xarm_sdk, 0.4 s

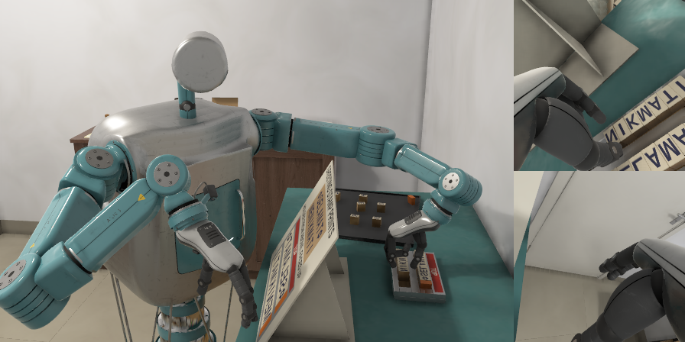R 468 -239 176, 0 0 -100, 100 0 0, 96, tips 15 -12 123, 21 106 124, 4 106 125. L 505 271 52, 0 1 -100, 80 61 0, 16, tips 16 -25 124, 15 -69 125, 6 -42 71. Base. Camera 1032 -710 650, -68 66 -32, 71 71 -3
right.set_servo_cartesian([468.0, -238.7, 176.1, -180.0, -0.1, 90.1])
right.set_gripper_position(850)
right.move_thumb(15.0, -12.0, 123.1)
right.move_index(21.2, 105.6, 124.3)
right.move_middle(4.0, 106.3, 125.3)
left.set_servo_cartesian([504.9, 271.4, 52.4, 179.7, -0.3, 127.3])
left.set_gripper_position(144)
left.move_thumb(15.9, -24.6, 124.3)
left.move_index(15.5, -69.2, 125.1)
left.move_middle(6.3, -42.5, 70.7)
base.move(0.0, 0.0, 0.0)

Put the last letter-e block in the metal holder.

right.set_servo_cartesian([467.9, -238.5, 176.2, -180.0, -0.1, 90.1])
left.set_servo_cartesian([483.0, 290.8, 68.8, 179.6, -0.2, 140.8])
left.set_gripper_position(157)
left.move_thumb(15.6, -23.5, 124.3)
left.move_index(15.4, -69.7, 125.0)
left.move_middle(6.3, -42.5, 72.7)
